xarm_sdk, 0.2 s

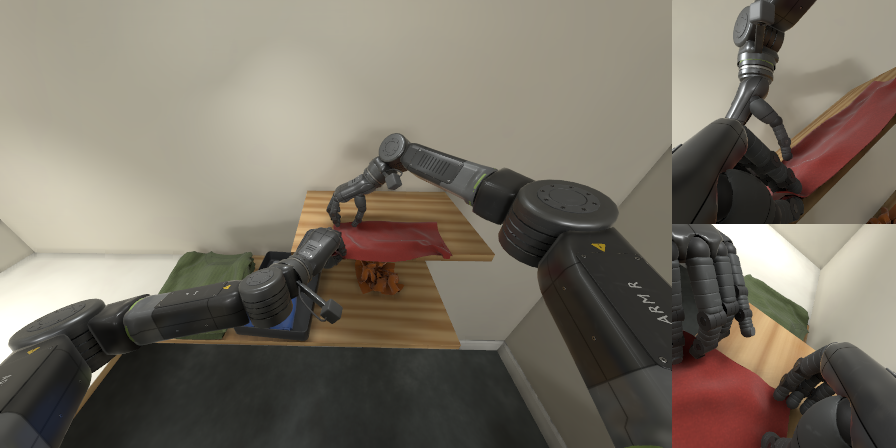R 588 -27 352, 0 5 -100, 8 100 5, 30, tips 15 24 124, 21 69 126, 4 70 125, -12 69 122, -28 72 110. L 476 -9 341, 60 -35 -72, -63 36 -69, 4, tips 15 -34 126, 22 -49 125, 4 -56 126, -12 -54 122, -28 -90 109. Base. Head 0 35. Camera 81 1 707, 81 0 -58, 0 -100 0
right.set_servo_cartesian([587.8, -26.9, 351.6, 176.9, -0.1, 175.7])
right.set_gripper_position(269)
right.move_thumb(14.8, 24.0, 124.2)
right.move_index(20.7, 69.1, 125.6)
right.move_middle(3.6, 69.6, 125.0)
right.move_ring(-12.4, 69.5, 121.8)
right.move_little(-27.8, 71.8, 109.6)
left.set_servo_cartesian([475.9, -8.6, 340.6, -136.3, -0.2, -120.0])
left.set_gripper_position(32)
left.move_thumb(15.2, -34.1, 125.6)
left.move_index(21.8, -49.5, 125.4)
left.move_middle(3.7, -55.8, 126.1)
left.move_ring(-12.3, -54.3, 121.8)
left.move_little(-28.0, -90.3, 108.9)
base.move(0.0, 0.0, 0.0)
head.move(0.1, 35.4)

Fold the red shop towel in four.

right.set_servo_cartesian([588.0, -26.8, 351.5, 176.9, -0.1, 175.7])
right.set_gripper_position(271)
right.move_thumb(15.0, 24.0, 124.2)
right.move_index(20.9, 69.5, 124.8)
right.move_middle(3.5, 69.8, 125.0)
right.move_ring(-12.3, 68.7, 121.7)
right.move_little(-27.9, 72.0, 109.6)
left.set_servo_cartesian([477.6, -9.8, 343.8, -137.7, -0.3, -120.0])
left.set_gripper_position(0)
left.move_thumb(14.9, -34.7, 124.4)
left.move_index(21.3, -47.4, 124.7)
left.move_middle(3.7, -49.3, 125.1)
left.move_ring(-12.3, -49.2, 121.8)
left.move_little(-27.7, -90.5, 108.9)
base.move(0.0, -0.2, 0.0)
